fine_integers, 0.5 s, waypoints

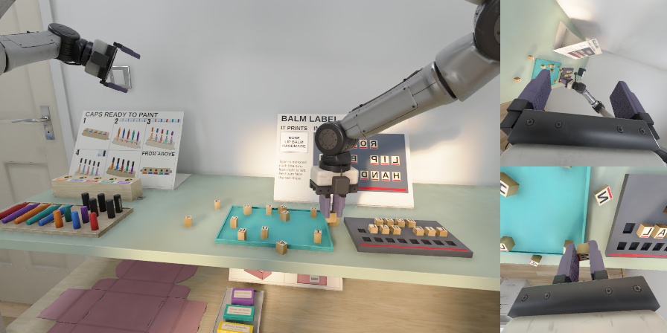R 204 -268 874, 0 0 -100, 50 -87 0, 19. L 224 327 1194, 62 -66 -42, 27 -32 91, 94. Base. Camera -434 -331 1151, 89 38 -27, 39 -92 0
20436,-26802,87356,30340,8101,61,1881,22375,32742,119421,19077,7256,4927,9400,0,0,0

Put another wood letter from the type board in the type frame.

23183,-31761,87021,23107,21303,66,981,22361,32745,119421,19079,7257,4926,9400,-23,11,3
